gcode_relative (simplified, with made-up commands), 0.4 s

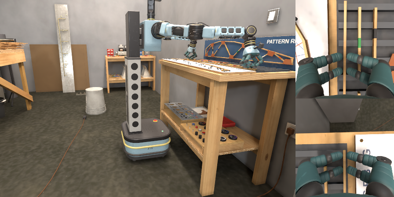R 503 -661 867, 0 -34 -94, -100 1 0, 6, tips 19 -12 108, 19 11 107, -19 11 107, -19 -11 107. L 516 186 867, 1 34 -94, 100 -1 0, 7, tips 19 11 109, 19 -12 109, -19 -12 109, -19 12 109. Base. Camera -354 -1561 998, 23 93 -28, 97 -24 0

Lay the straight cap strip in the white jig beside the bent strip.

T1 G91 G1 X0.1 Y0.6 Z-1.3 A0.0 B0.0 C0.0 S7.5
T1 M100 (thumb) 0.0 -1.8 1.1
T1 M100 (index) 0.0 2.3 2.4
T1 M100 (middle) 0.0 2.3 2.6
T1 M100 (ring) 0.0 -2.3 2.6
T2 G91 G1 X0.6 Y-0.2 Z-1.5
